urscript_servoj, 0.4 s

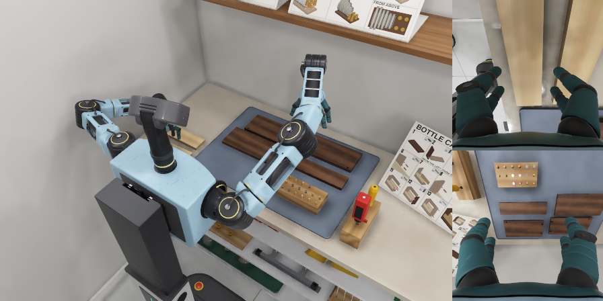R joints 118 17 -113 45 -62 100 114, 598 -192 343, 0 0 -100, 0 100 0, 112, tips 19 -66 131, 19 66 131, -19 66 131, -19 -66 131. L joints 90 84 -108 108 -95 74 24, 400 412 64, -2 0 -100, 100 -2 -2, 80, tips 19 48 131, 19 -49 131, -19 -49 131, -19 48 131. Torso joints 756. Base. Camera -424 -671 1291, 53 47 -71, 60 -79 -8
servoj([2.0574, 0.3022, -1.9667, 0.7777, -1.0812, 1.7401, 1.9951]) # right
rq_move(0) # right
set_thumb([0.019, -0.066, 0.131]) # right
set_index([0.019, 0.066, 0.131]) # right
set_middle([-0.019, 0.066, 0.131]) # right
set_ring([-0.019, -0.066, 0.131]) # right
servoj([1.5729, 1.4640, -1.8805, 1.8831, -1.6643, 1.2983, 0.4134]) # left
rq_move(72) # left
set_thumb([0.019, 0.048, 0.131]) # left
set_index([0.019, -0.049, 0.131]) # left
set_middle([-0.019, -0.049, 0.131]) # left
set_ring([-0.019, 0.048, 0.131]) # left
set_torso([0.756])
set_base([0.000, 0.000, 0.0000])

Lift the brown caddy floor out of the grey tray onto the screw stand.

servoj([2.0415, 0.3261, -1.9514, 0.8429, -1.0946, 1.6926, 1.8892]) # right
rq_move(50) # right
set_thumb([0.019, -0.052, 0.132]) # right
set_index([0.019, 0.053, 0.132]) # right
set_middle([-0.019, 0.053, 0.132]) # right
set_ring([-0.019, -0.053, 0.132]) # right
servoj([1.5786, 1.4041, -1.8820, 1.8559, -1.6425, 1.2650, 0.2909]) # left
rq_move(129) # left
set_thumb([0.019, 0.035, 0.131]) # left
set_index([0.019, -0.035, 0.131]) # left
set_middle([-0.019, -0.035, 0.131]) # left
set_ring([-0.019, 0.034, 0.131]) # left
set_torso([0.759])
set_base([0.000, 0.000, -0.0002])
